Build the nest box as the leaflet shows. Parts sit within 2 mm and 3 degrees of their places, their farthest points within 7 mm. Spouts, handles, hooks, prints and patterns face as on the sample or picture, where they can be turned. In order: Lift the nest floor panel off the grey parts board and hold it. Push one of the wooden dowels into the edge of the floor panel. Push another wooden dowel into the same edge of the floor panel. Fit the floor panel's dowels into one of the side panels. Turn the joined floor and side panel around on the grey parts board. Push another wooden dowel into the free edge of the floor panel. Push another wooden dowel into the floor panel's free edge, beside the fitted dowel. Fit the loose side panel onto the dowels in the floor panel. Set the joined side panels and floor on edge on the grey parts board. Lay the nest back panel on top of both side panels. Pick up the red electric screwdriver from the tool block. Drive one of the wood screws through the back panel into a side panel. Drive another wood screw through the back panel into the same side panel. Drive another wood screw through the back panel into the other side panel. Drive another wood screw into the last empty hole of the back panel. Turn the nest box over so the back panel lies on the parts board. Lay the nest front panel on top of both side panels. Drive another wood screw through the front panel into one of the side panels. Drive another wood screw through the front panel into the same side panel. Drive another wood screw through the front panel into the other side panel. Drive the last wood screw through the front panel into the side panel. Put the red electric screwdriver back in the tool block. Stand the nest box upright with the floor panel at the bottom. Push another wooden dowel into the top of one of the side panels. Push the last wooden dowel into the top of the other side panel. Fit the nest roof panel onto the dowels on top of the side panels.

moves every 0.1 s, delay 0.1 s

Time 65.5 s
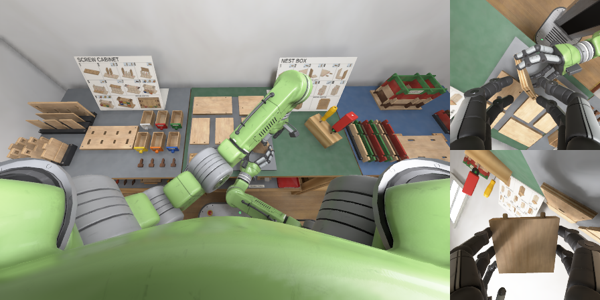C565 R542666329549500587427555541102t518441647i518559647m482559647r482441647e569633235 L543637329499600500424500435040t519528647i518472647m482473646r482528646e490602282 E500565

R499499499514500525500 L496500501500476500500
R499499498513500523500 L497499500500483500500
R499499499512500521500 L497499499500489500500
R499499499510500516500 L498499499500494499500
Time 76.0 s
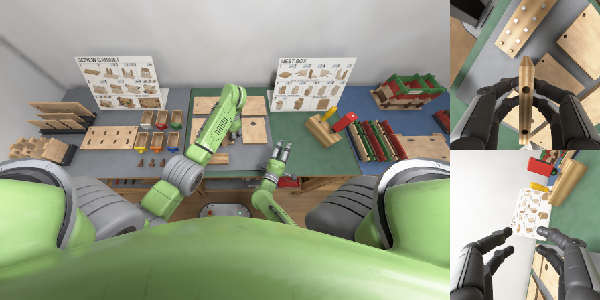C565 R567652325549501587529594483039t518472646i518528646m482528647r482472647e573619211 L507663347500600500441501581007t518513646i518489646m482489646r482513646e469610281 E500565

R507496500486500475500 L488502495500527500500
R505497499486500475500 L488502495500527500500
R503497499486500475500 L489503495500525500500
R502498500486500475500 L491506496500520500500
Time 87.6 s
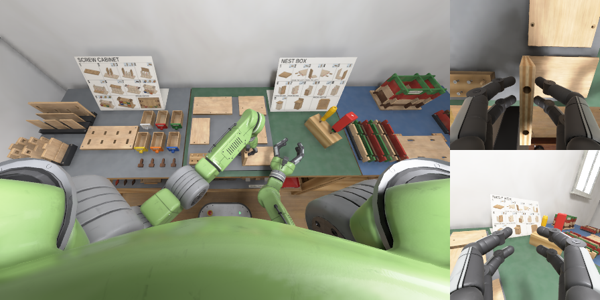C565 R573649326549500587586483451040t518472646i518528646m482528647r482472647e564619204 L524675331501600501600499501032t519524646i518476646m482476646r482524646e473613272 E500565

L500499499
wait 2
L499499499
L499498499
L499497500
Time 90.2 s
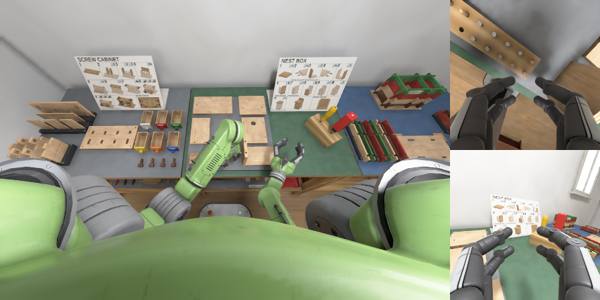C565 R573648326549500587586483451040t518472646i518528646m482528647r482472647e565619204 L504675318500600500582500557032t519524646i518476646m482476646r482524646e459623258 E500565

L499511499
hold
hold
hold
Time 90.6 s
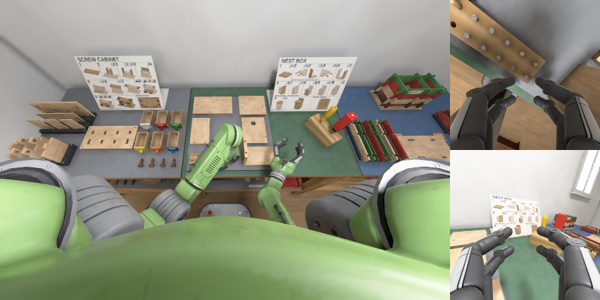C565 R573648326549500587586483451040t518472646i518528646m482528647r482472647e565619204 L504679318499600500581501558032t519524646i518476646m482476646r482524646e458625257 E500565

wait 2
L499502500t500496500i500503500m500504500r500497500
L499505501t500495500i500504500
L500507501500500499500m500505500r500496500
L500508500t500496500i500504500m500504500r500496500
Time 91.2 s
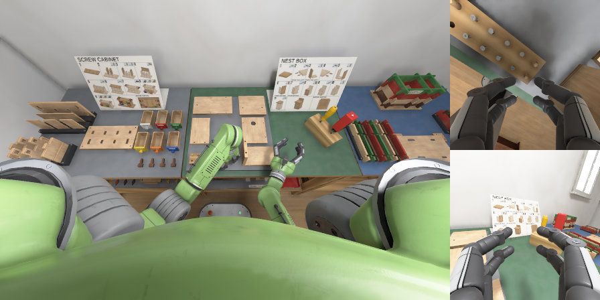C565 R573648326549500587586483451040t518472646i518528646m482528647r482472647e565619204 L503680318499600500581501558027t519521646i518478646m482479646r482522646e458625257 E500565

L500508500i500504500m500503500
L500506500t500496499i500505499m500506498r500495499
L499505500t500485494i500521492m500522491r500479492
L499503500t500498500i500502500m500502500r500498500
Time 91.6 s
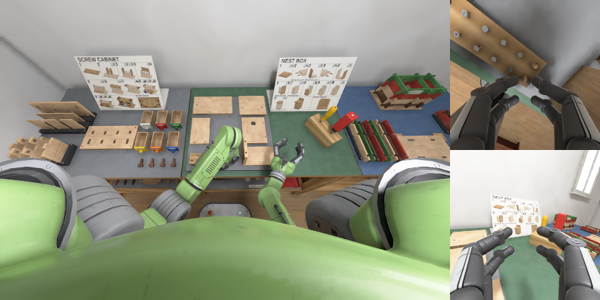C565 R573648326549500587586483451040t518472646i518528646m482528647r482472647e565619204 L504684319500600500581500558018t519517646i518482646m482483646r482518646e458627257 E500565

Lt500504501i500496502m500495502r500504502
Lt500508503i500491504r500509504
Lm500494502
Lt500501501i500498501
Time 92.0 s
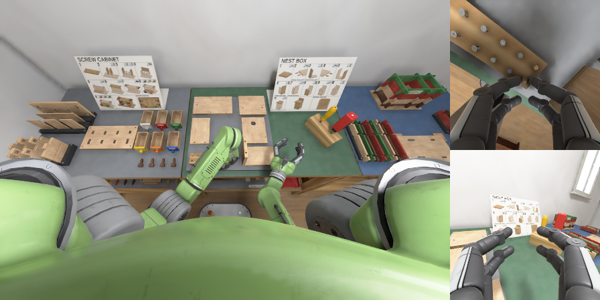C565 R573648326549500587586483451040t518472646i518528646m482528647r482472647e565619204 L504684319500600500581500558016t519516646i518484646m482485646r482515646e458627257 E500565

hold
hold
hold
Lt500494500i500506500m500505500r500495500
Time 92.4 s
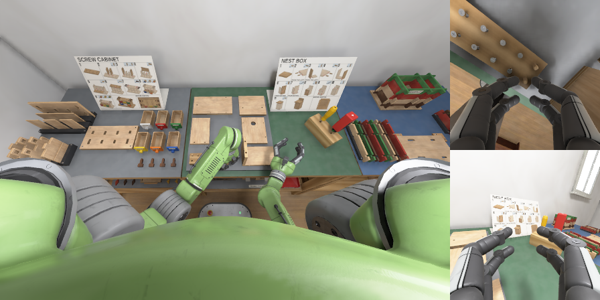C565 R573648326549500587586483451040t518472646i518528646m482528647r482472647e565619204 L504684319500600500581500558018t519517647i518483647m482483646r482516646e458627257 E500565

hold
Lt500494499i500506499m500505500
Lt500494499i500506499m500505500r500495500
Lt500495500i500506500m500505500r500495500
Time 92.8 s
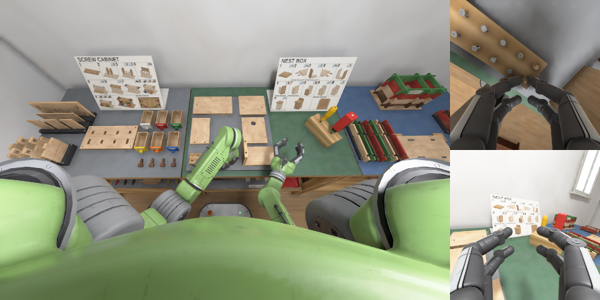C565 R573648326549500587586483451040t518472646i518528646m482528647r482472647e565619204 L504684319500600500581500558008t519512647i518488647m482488647r482512646e458627257 E500565

Lt499500500i500501500m500505500r500495500
Lm500505500r500495500
Lt500496499i500505498m500503499r500498499
Lt500491497i500510496m500507496r500493496
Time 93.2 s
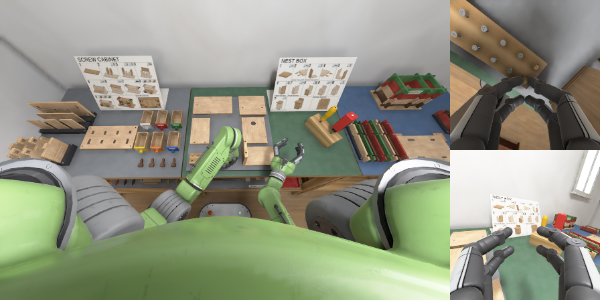C565 R573648326549500587586483451040t518472646i518528646m482528647r482472647e565619204 L504684319500600500581500558006t518511647i518489647m482493647r482507647e458627257 E500565

Lt500490496i500512495m500509495r500491495
Li500512495
Li500513495
Lt500493497
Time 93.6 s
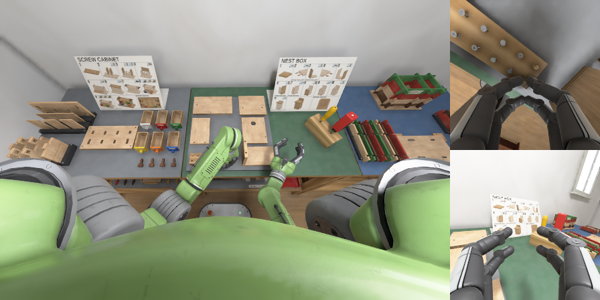C565 R573648326549500587586483451040t518472646i518528646m482528647r482472647e565619204 L504684319500600500581500558003t518508647i518489647m482494646r482506646e458627257 E500565

hold
hold
hold
hold
hold
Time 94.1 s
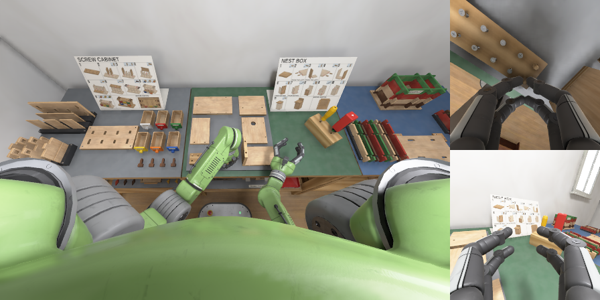C565 R573648326549500587586483451040t518472646i518528646m482528647r482472647e565619204 L504684319500600500581500558003t518509647i518490647m482494646r482506646e458627257 E500565

hold
L500499500
L500496500
L500491500
L500486500
L501478501500501500500t501492497i499512496
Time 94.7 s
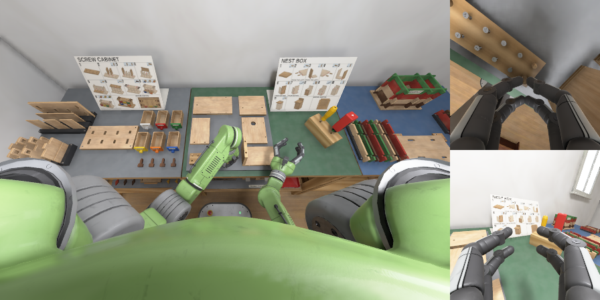C565 R573648326549500587586483451040t518472646i518528646m482528647r482472647e565619204 L504682319500600500581500558003t518509647i518490647m482494646r482506646e458626257 E500565

L503469502500503500500i499512496
L506462503500505500500i499512495
L508458505500507500500i499512495
L511458508500510500500i499512495
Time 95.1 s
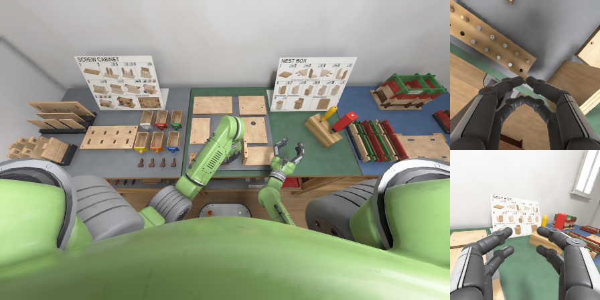C565 R573648326549500587586483451040t518472646i518528646m482528647r482472647e565619204 L506667320501600500584499553003t519509647i518490647m482494646r482506646e459621259 E500565

L514460510500512500500i499512495
L516465511499514500500i499512495
L517471511499515500500i499512495
L518479512500515500500i499512495
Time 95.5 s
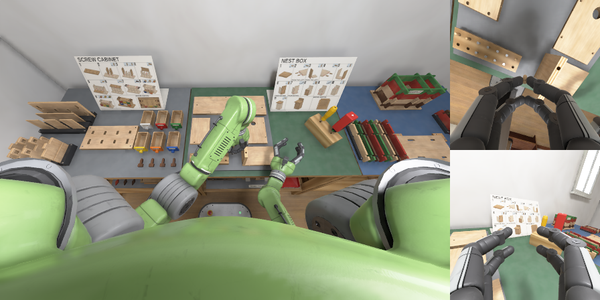C565 R573648326549500587586483451040t518472646i518528646m482528647r482472647e565619204 L512651325501600500593500536003t519509647i518490647m482494646r482506646e465611266 E500565

L518486513501516500500i499512495
L518494512500516500500i499512495
L517502511500515500500i499512495
L513507509501512499500
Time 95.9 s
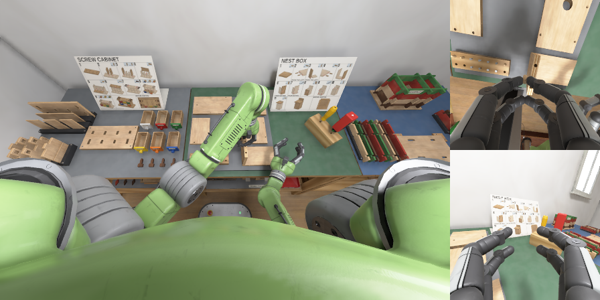C565 R573648326550500587586483451040t518472646i518528646m482528647r482472647e565619204 L520647330500600499599500513003t519509647i518490647m482494646r482506646e472604273 E500565

L509509507501508499500
L505508503500505499500
L502506500
hold
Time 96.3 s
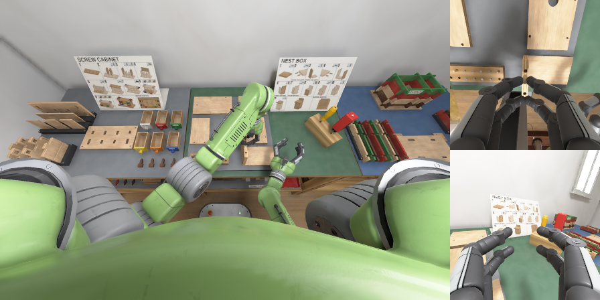C565 R573648326549500587586483451040t518472646i518528646m482528647r482472647e564619204 L524650333500600499600500502003t519509647i518490647m482494646r482506646e475605276 E500565

L499500499501500500500
hold
hold
hold
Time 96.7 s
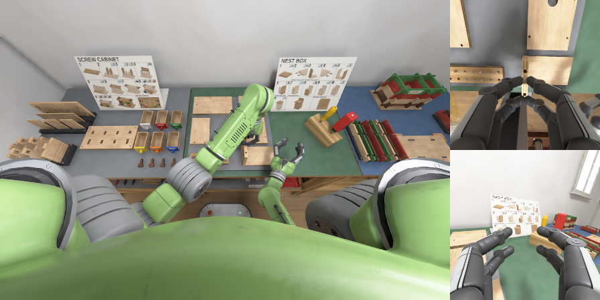C565 R573648326549500587586483451040t518472646i518528646m482528647r482472647e564619204 L524651333500600500600500502003t519509647i518490647m482494646r482506646e475606276 E500565

L499502500
L499505501499500501500
L499508501499500502500
L500509502499501502500
L500509501
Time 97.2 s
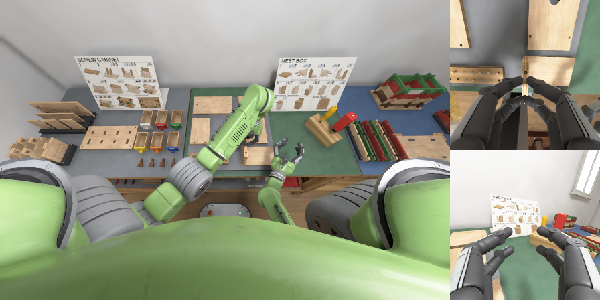C565 R573648326549500587586483451040t518472646i518528646m482528647r482472647e564619204 L524653333499600499600501502003t519509647i518490647m482494646r482506646e476606277 E500565

L499506500
L499505499
L499504499
L499504500
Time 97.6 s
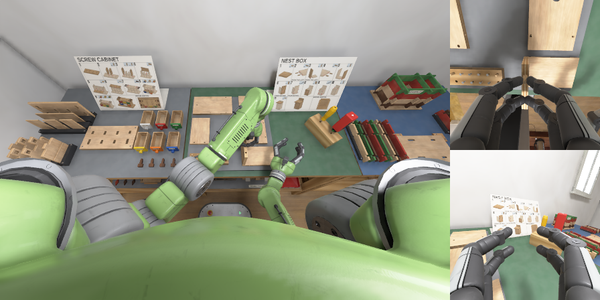C565 R573648326549500587586483451040t518472646i518528646m482528647r482472647e564619204 L524656334498600498600502501003t519509647i518490647m482494646r482506646e476607277 E500565

L499504500
L499504499
L499503499
hold
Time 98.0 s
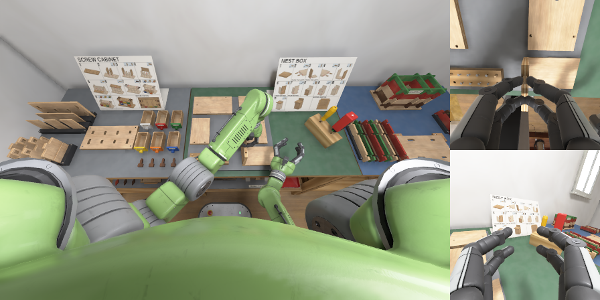C565 R573648326549500587586483451040t518472646i518528646m482528647r482472647e564619204 L525658334498600499600502501003t519509647i518490647m482494646r482506646e476608278 E500565

hold
L499500500
hold
hold
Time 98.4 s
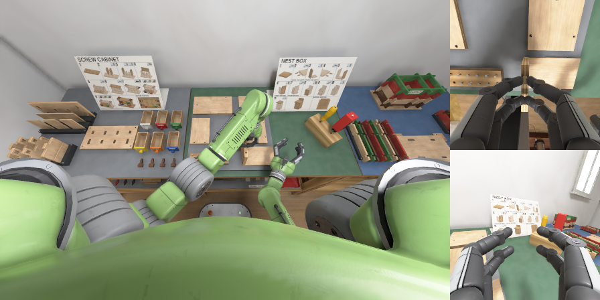C565 R573648326549500587586483451040t518472646i518528646m482528647r482472647e565619204 L525658334498600499600502501003t519509647i518490647m482494646r482506646e476608278 E500565

hold
hold
hold
hold
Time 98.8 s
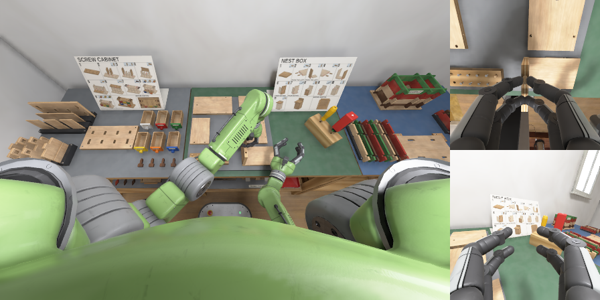C565 R573648326549500587586483451040t518472646i518528646m482528647r482472647e564619204 L525658334498600498600502501003t519509647i518490647m482494646r482506646e476608278 E500565

hold
Lt500494498i500508497m500505498r500495498
Lt500498499i500503499m500501499r500499499
L499502499t500501500i500499500m500498500r500502500
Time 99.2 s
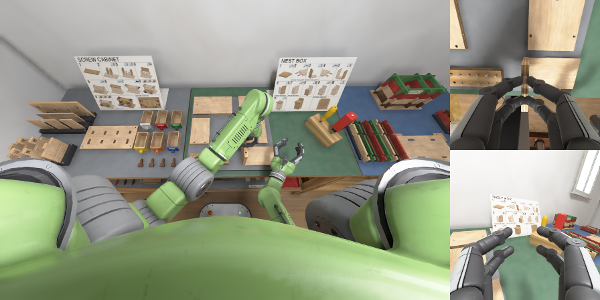C565 R573648326549500587586483451040t518472646i518528646m482528647r482472647e564619204 L525658334498600498600502501003t519509647i518490647m482494646r482506646e476608278 E500565

Lt500502500i500499500m500497500r500503500
Lt500502500i500498500m500497500r500503500
Lt500502500i500498500m500497500r500503500
Lt500505499i500495499m500495500r500505500
